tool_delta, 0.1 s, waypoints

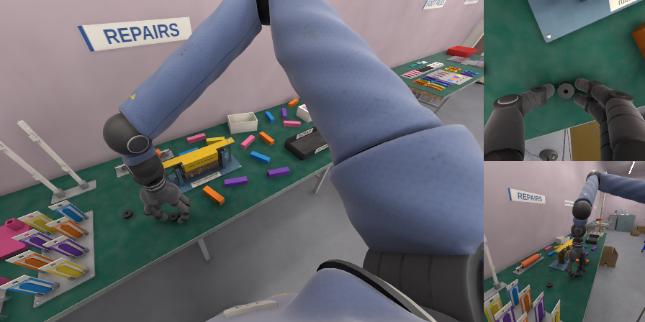R -245 588 314, -1 100 -1, 99 1 11, 36, tips 0 -30 176, 15 29 178, -15 29 178. Base. Camera 1371, 0 71 71, 100 0 0

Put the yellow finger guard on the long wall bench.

R500501500500500500499t500499500i500500500m500500501 B500500500
